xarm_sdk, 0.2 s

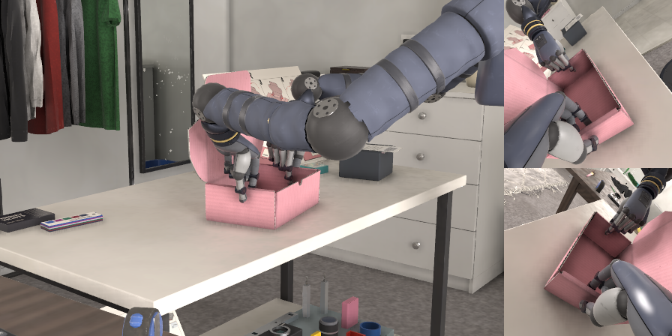R 538 -87 50, 1 0 -100, 7 100 0, 0, tips 15 41 123, 17 59 123, 7 46 60, -10 43 56, -22 42 51. L 545 148 65, 0 -1 -100, 1 100 -1, 6, tips 16 -34 123, 15 -67 126, 6 -43 71, -10 -40 64, -22 -39 58. Base. Camera -44 1423 413, 40 -89 -21, -91 -41 0
right.set_servo_cartesian([537.8, -87.2, 49.6, -179.9, 0.4, 175.8])
right.set_gripper_position(0)
right.move_thumb(14.6, 40.9, 123.0)
right.move_index(16.8, 58.7, 123.3)
right.move_middle(6.8, 46.2, 60.4)
right.move_ring(-9.8, 42.8, 56.2)
right.move_little(-21.7, 41.9, 51.1)
left.set_servo_cartesian([545.4, 148.0, 64.7, -179.6, -0.1, 179.2])
left.set_gripper_position(51)
left.move_thumb(15.6, -34.3, 122.9)
left.move_index(15.1, -66.5, 125.6)
left.move_middle(6.3, -43.5, 71.0)
left.move_ring(-9.8, -40.2, 64.1)
left.move_little(-21.7, -39.3, 57.6)
base.move(0.0, 0.0, 0.0)

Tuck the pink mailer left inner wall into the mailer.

right.set_servo_cartesian([535.1, -92.2, 32.5, -178.8, -0.6, 175.7])
right.set_gripper_position(5)
right.move_thumb(20.0, 72.4, 106.0)
right.move_index(20.9, 32.6, 110.2)
right.move_middle(6.7, 45.5, 62.7)
right.move_ring(-9.9, 43.0, 56.1)
right.move_little(-21.3, 41.9, 50.9)
left.set_servo_cartesian([547.9, 150.5, 62.1, -179.8, -0.1, 179.7])
left.set_gripper_position(0)
left.move_thumb(19.2, -63.6, 110.2)
left.move_index(21.7, -31.2, 110.0)
left.move_middle(6.5, -43.7, 68.6)
left.move_ring(-9.8, -40.9, 61.2)
left.move_little(-20.7, -39.7, 55.6)
